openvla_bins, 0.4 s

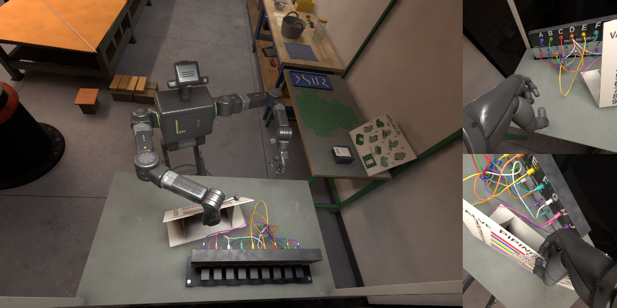R -95 260 974, -32 -5 95, 18 98 11, 0, tips 18 36 107, 20 50 106, 6 45 63, -10 42 56, -22 41 51. L 241 95 1210, -45 65 62, -51 -75 42, 15, tips 17 -26 107, 18 -68 108, 7 -43 74, -10 -40 66, -22 -39 60. Base. Camera 2057, 15 -56 -81

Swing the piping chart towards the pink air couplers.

134 145 118 128 128 128 0 128 128 128 128 128 128 128 128 128 128 128 128 128 128 128 128 128 128 128 128 128 39 128 128 128 128 128 128 128 128 128 128 128 128 128 128 128 128 128 128
